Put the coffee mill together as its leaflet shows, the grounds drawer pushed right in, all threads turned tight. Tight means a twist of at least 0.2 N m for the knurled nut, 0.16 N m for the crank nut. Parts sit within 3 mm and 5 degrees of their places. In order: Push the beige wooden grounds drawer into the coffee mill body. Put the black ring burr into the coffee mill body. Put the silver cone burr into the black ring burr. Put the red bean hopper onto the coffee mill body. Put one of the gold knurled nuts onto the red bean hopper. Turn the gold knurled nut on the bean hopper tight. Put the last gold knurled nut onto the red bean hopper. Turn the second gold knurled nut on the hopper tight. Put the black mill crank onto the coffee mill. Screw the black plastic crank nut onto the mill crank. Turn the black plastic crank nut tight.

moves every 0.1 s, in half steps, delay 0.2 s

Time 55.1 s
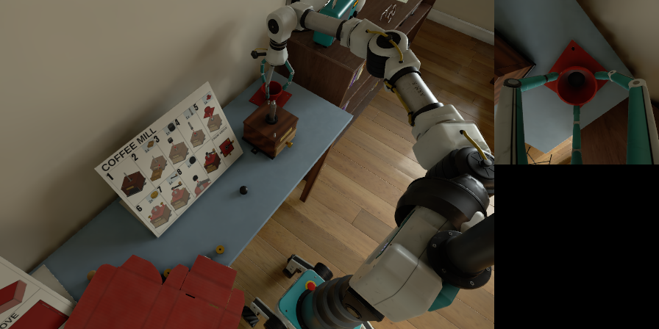C559 R534718471500600500539500592083t500452699i542524699m458524699e600630412

Rt500533493i459477489m539477489
Rt500537491i454474486m545474486
Rt500536492
Rt500534492
R500478498
R501446496
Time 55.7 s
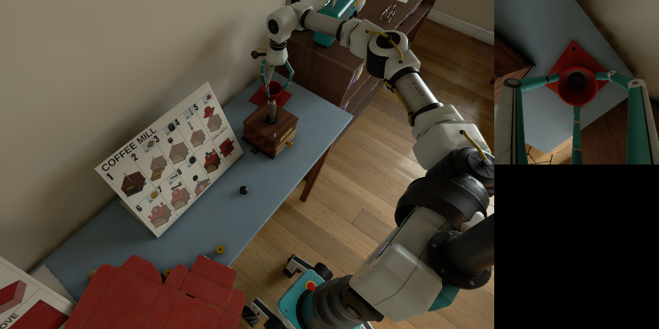C559 R534719471500600500540500592078t500456698i540523699m460523699e600630412

R499402496
R500358494
R500332494
R501320494
R501324494
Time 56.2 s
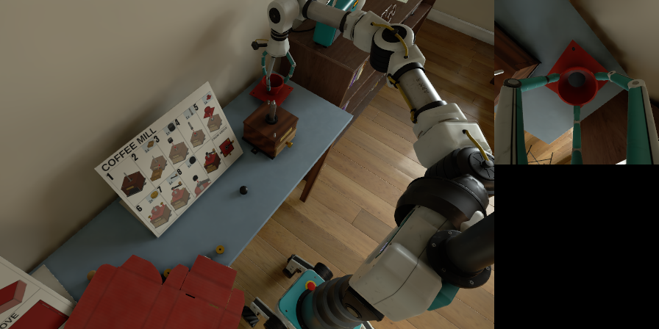C559 R534702471500600500540500592078t500456698i540523699m460524699e602620411

R500336494e466430481
R499362487500506498500
R498394477500518498500
R497430456500538500500
R496462433500560500500
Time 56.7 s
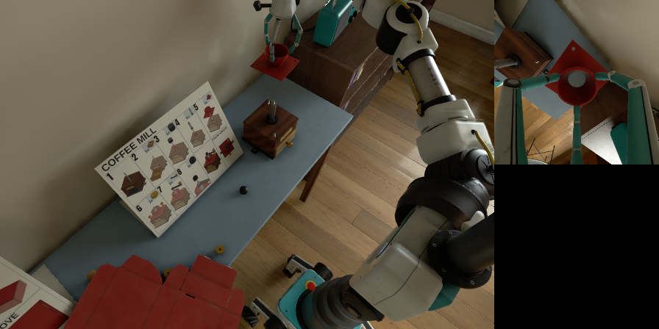C559 R534671471500600500540500591078t500456698i540523699m460524699e599608409

R496482410500578500500
R495492398500590500500
R492494391500598500500
R493496389500600500500
R492496386500602500500t500533493i454473485m546474485e538488497
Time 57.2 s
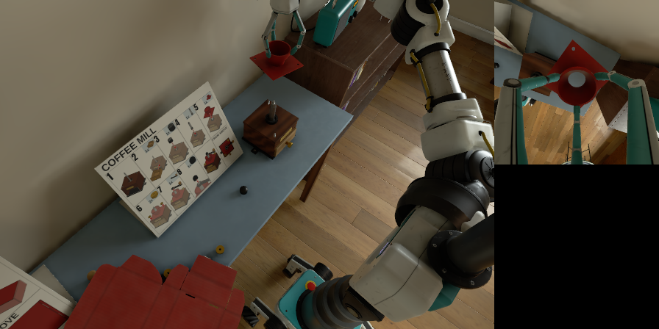C559 R533663457500600501575499566078t500456698i540523699m460524699e608601408

R493496387498602501500e532484496
R493496389498600501500e526482494
R493496395498596501500
R494496408498584500500
R495496422498570500500
